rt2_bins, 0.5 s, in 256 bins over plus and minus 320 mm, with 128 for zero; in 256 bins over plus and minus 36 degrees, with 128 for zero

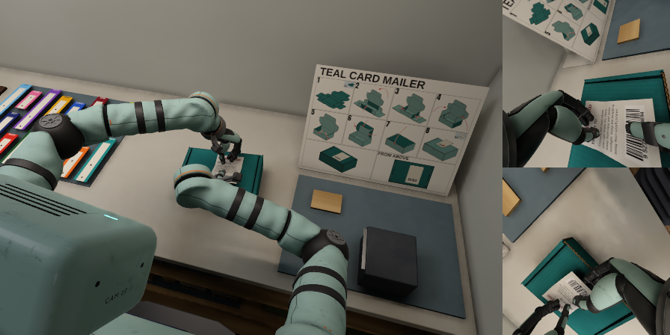R 507 14 943, 94 8 -33, -33 -2 -95, 17, tips 13 26 105, 18 55 106, 4 55 106. L 582 28 925, -21 14 -97, -79 56 25, 13, tips 12 -26 105, 18 -51 105, 4 -52 105. Base. Camera 52 -203 1617, 59 18 -79, 26 -96 -2

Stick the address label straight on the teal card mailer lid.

0 115 127 129 128 128 128 211 128 128 128 128 127 128 128 127 128 128 128 128 128 128 128 198 128 128 128 128 127 128 128 128 128 128 128 128
